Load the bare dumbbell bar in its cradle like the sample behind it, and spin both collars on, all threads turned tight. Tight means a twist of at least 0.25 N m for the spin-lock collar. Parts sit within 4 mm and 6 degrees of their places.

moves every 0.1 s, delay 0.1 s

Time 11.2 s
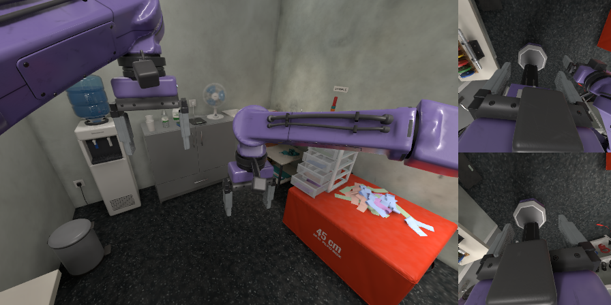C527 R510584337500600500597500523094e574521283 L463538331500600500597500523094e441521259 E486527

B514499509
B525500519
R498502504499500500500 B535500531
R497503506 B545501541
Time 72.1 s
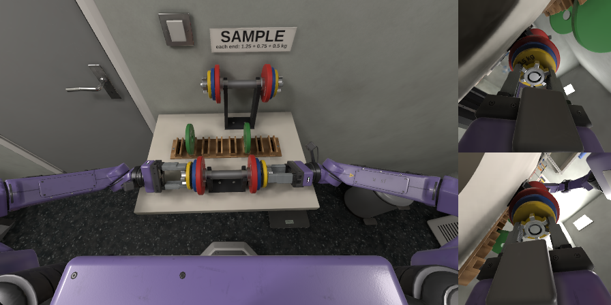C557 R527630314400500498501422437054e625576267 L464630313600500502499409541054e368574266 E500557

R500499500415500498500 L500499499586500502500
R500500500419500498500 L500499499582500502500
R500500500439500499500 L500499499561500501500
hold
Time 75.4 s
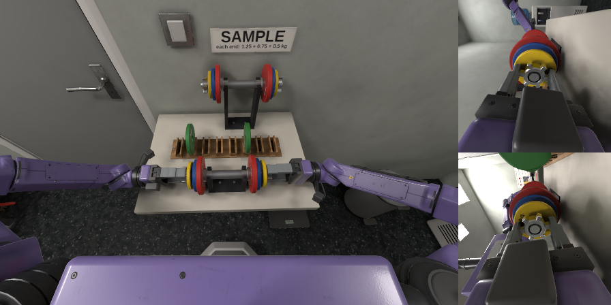C557 R527630315400500498500600497058e626582263 L465630313600500502499596528058e374562278 E500557

R499500500415500498500 L501499500585500501500
R499500500415500498500 L501499500585500501500
R499500500415500498500 L501499500585500501500
R499500500415500498500 L501499499585500501500
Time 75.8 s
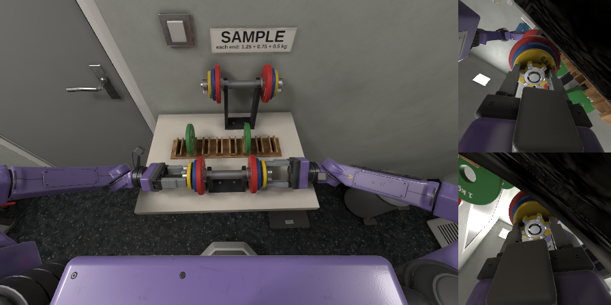C557 R526630315400500498502562421058e626581264 L465630313600501502498539592058e371567273 E500557

R499500500415500498500 L501498499585500502500
R500500500415500497500e498494506 L501498499585501502500
R500500500415500497500 L501499499585501502500
R500500499415500497500 L501499499586501502500
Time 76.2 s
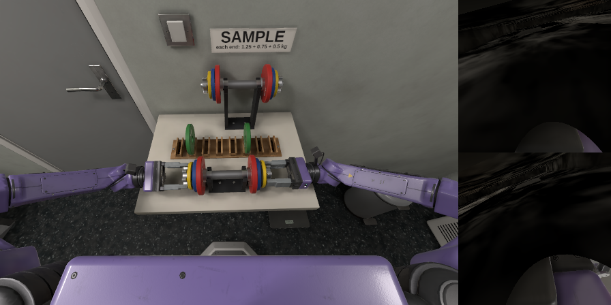C557 R526630314400500498502467406058e625578267 L465630313600500503498444583058e368572267 E500557

R500500499415500498500 L501499499586501502500
R500500499415500498500 L501499499585501502500
R500500499415500498500e496491509 L501499498585501502500
R500500499423499498510 L501499498578500502510
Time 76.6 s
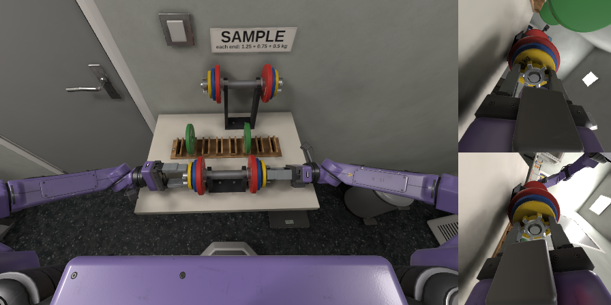C557 R526630314400500498501410456058e625576268 L465630313600500502499402519058e368574266 E500557

R500500499462500499500 L500499498540500501500
R500500499509500500500 L500500499496500500500
R500500500549500501500 L500500500458500499500
R500500500569500502500e504511490 L500500501439500499500
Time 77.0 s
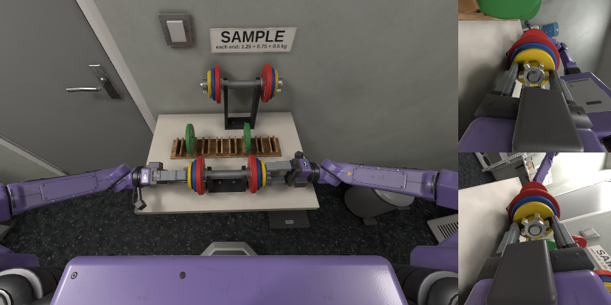C557 R526630314400500498500400503068e624574270 L465630313600500502501405469068e367576265 E500557

R500500501576500502500 L500500500432500498500
R500500500578500503500 L500500500430500498500
R500500500579500502500 L500500500430500498500
R500500500579500502500 L500500500429500498500
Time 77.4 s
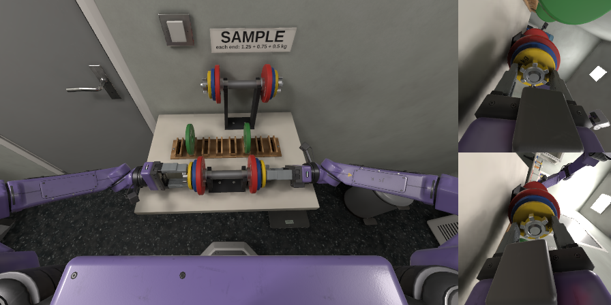C557 R526630315400500498501420440068e625577268 L465630313600500502499404528068e368574266 E500557

R500499500579500502500 L500500500429500498500e503492508
R500500500579500502500 L500500500429500498500
R500499500579500503500 L500500500430500498500
R500500500580500503500 L500500500430500498500
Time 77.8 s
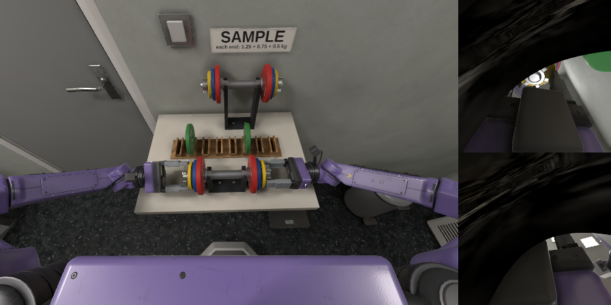C557 R526630315400500498502501400068e625580266 L465630313600500502498456590068e369570269 E500557

R500500500580500503500 L500500500430500498500
R500500500579500502500 L500500500429500498500
R500500500579500502500 L500500500429500498500
R500500500571500502477e501508494 L500500500436500498477
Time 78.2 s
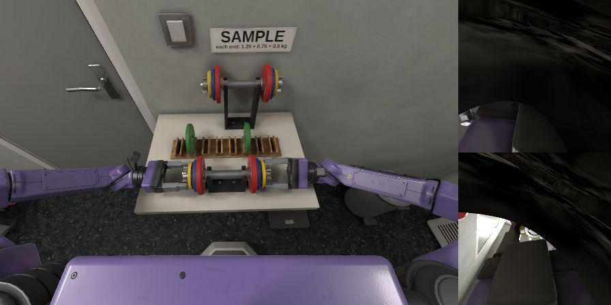C557 R526630315400500498501567426068e626581265 L465630313600500502498519598068e370568272 E500557

R500500500533500501500 L500500500471500499500
R500500500488500500500 L500500499511500500500
R500500499450500499500 L501500499545500501500
R500500499431500498500 L501500499562500502500
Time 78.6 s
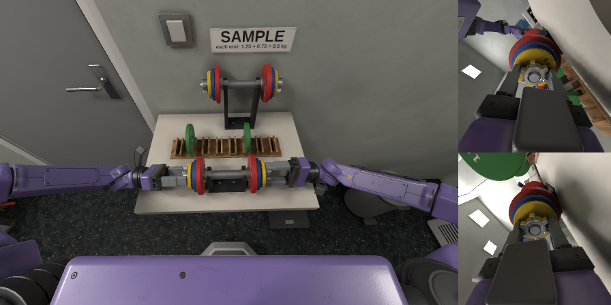C557 R526630315400500498501592460054e626582264 L465630313600500502498554584058e371566274 E500557

R500500499424500498500 L501500499568500502500
R500500499422500498500 L501500499570500502500
R500500499421500498500 L501500499570500502500
R500500500421500498500e499495504 L500500499571500502500
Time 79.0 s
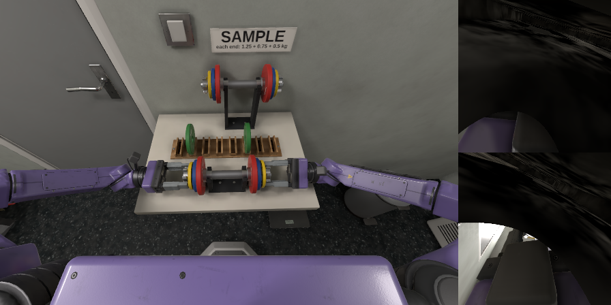C557 R526630314400500498502538407054e626580266 L465630313600500502498488599058e370570270 E500557

R500500499420500498500 L500500500571500502500
R500500499421500498500 L500500500571500502500
R500500499421500498500 L500500500570500502500
R500500499421500498500 L500499500570500502500
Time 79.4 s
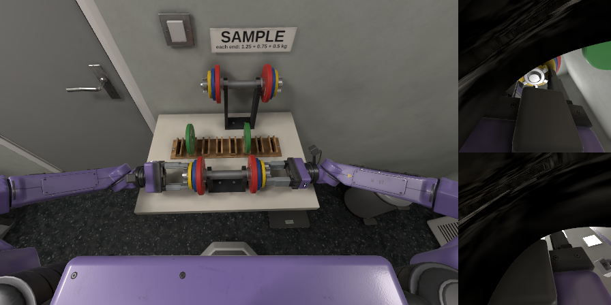C557 R525630315400500498502457410054e625578267 L466630313600500502499424565058e368573267 E500557

R500500499420500498500 L500499500570500502500
R500500499420500498500 L500499500571500502500
R500500499420500498500e497492507 L500499500571500502500
R500500499425500498500 L500499500568500502500
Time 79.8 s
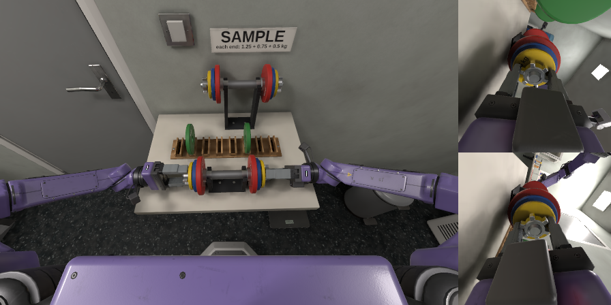C557 R525630314400500498500404470054e624575270 L466630313600500502500400498058e368575265 E500557

R500500499444500499500 L500499500550500501500
L500499500530500500500
R501500499485500500500 L500499500513500500500
hold
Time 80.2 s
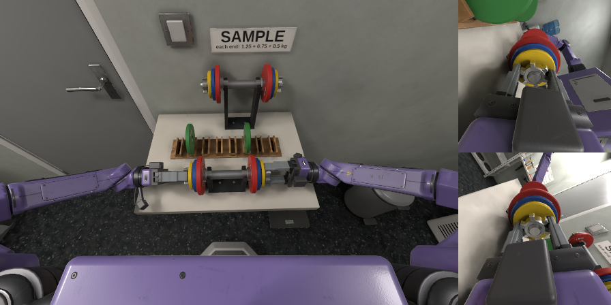C557 R525630315400500498499404527054e623573271 L466630313600500502501414449058e367576264 E500557

hold
hold
hold
R501500499520500501514 L500499500478500499510
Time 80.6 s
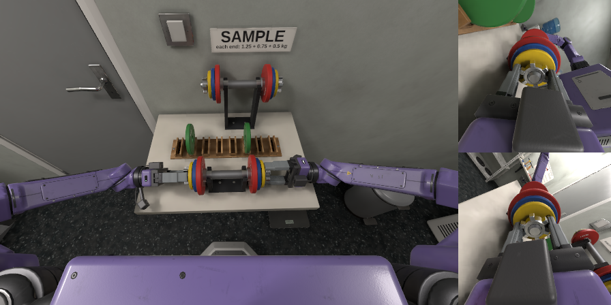C557 R525630315400500498499405530054e624573271 L466630313600500502501415447058e367576264 E500557

R501500499540500502500 L500499500456500498500
R501499500557500502500 L500500499436500498500
R500500500564500502500 L500500499427500498500
R500499501566500502500 L500500500425500498500e502494505
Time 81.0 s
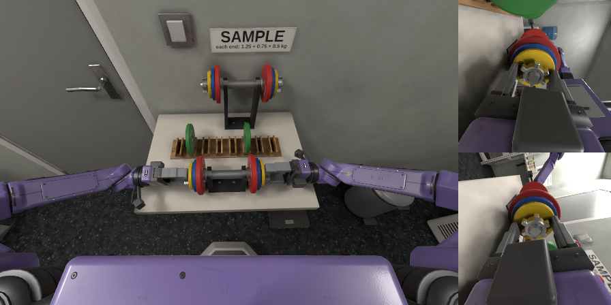C557 R525630314400500498500400493068e624574270 L466630313600500502500401486068e367575265 E500557

R500500500567500502500 L500500500424500498500
R500500500567500502500e503509492 L500500500424500498500
R500500500567500502500 L500500500423500498500
R500500500567500502500 L500500500423500498500
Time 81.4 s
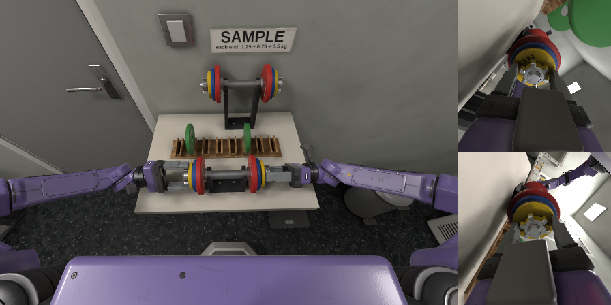C557 R525630314400500498502434425068e625578268 L466630313600500502499427569068e368573268 E500557

R500500500567500502500 L500500500423500498500
R500500500567500502500 L500500500424500498500
R500500500563500502500 L500500500427500498500
R500500500547500502500 L500500500446500498500
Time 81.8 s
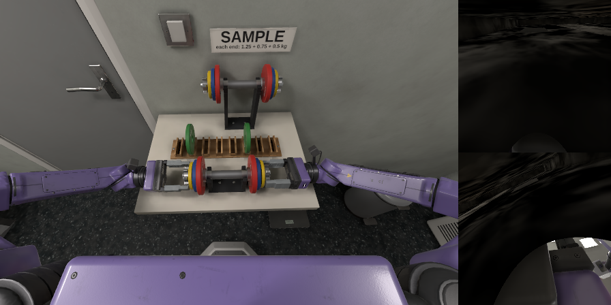C557 R525630314400500498502498400068e625579266 L466630313600500502498498600068e370569271 E500557

R500500500528500501500 L500500500467500499500
hold
hold
hold
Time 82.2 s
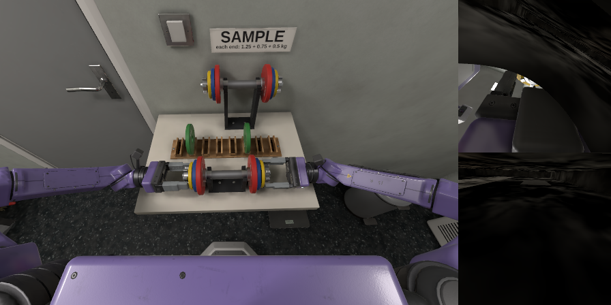C557 R525630315400500498502522403068e625580266 L466630313600500502498527596068e371568273 E500557

hold
R500500500500500500476 L500500500501500500477
hold
hold
L500500499500500500500
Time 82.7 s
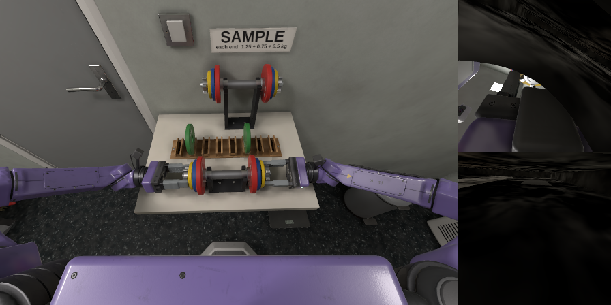C557 R525630315400500498502523403054e625580266 L466630313600500502498526596054e371568273 E500557

R500500499497500500500 L500500499503500500500
R500500499481500499500 L500500499518500500500
R500500499463500499500 L500500499536500501500
R500500499447500498500e500497501 L500500499551500501500
R500500500440500498500 L500500500558500501500
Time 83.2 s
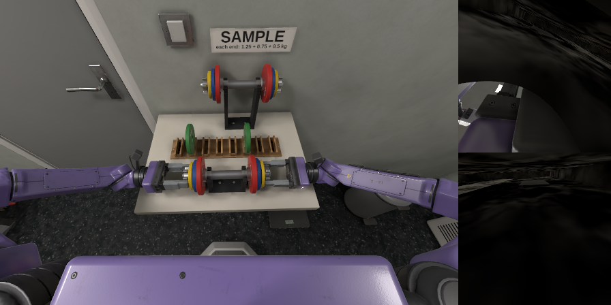C557 R525630314400500498502502400054e625579267 L466630313600500502498507600054e370569271 E500557

R500500500437500498500 L500500500561500501500
R500500500436500498500 L500500500562500501500
R500500500435500498500 L500500500562500501500
R500500500435500498500 L500500500562500501500
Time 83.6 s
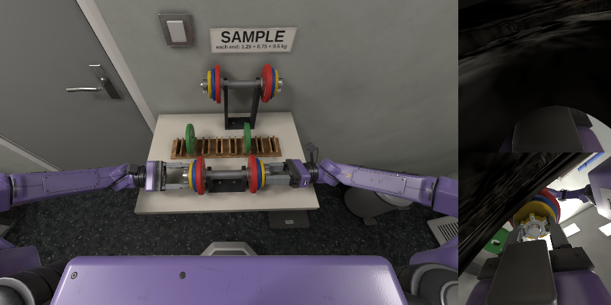C557 R525630315400500498502441419054e625578268 L466630313600500502499447585054e369572269 E500557

R499500500435500498500 L500500500562500501500
R499500500437500498500 L500500500560500501500
R500500500446500499500e498494505 L500499500552500501500
R500500500457500499500 L500499500541500501500
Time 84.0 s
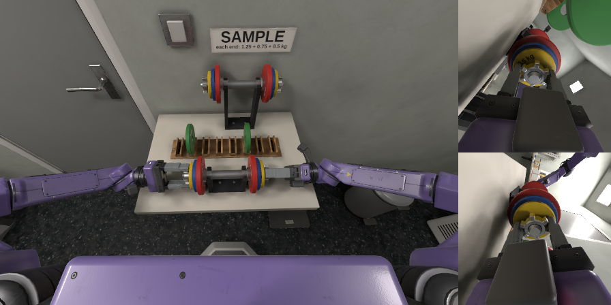C557 R525630315400500498501404473054e624575270 L466630313600500502500407536054e368574267 E500557

R500500500473500500500 L500499500527500500500
hold
R500500501492500500500
hold
